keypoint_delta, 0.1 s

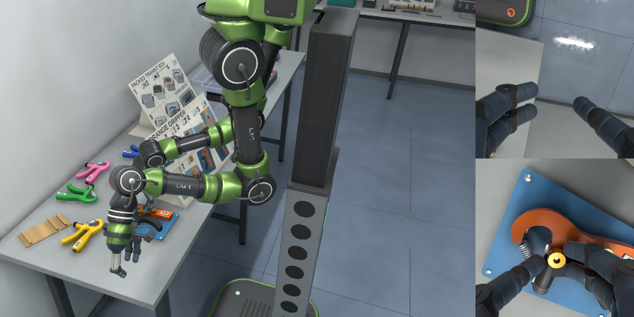R -320 982 1087, 3 100 1, 97 -3 24, 18, tips 0 -18 145, 12 17 147, -12 17 147. L -264 837 715, 1 100 2, -22 2 -98, 33, tips 0 26 146, 12 -24 146, -12 -24 146. Base. Camera 1035, 1 57 82, 100 -3 0

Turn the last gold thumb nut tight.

R500501500505499500496500500t500500500i500500500m500500500 L500500500501500504499500495t500500500i500500500m500500500 B500500500
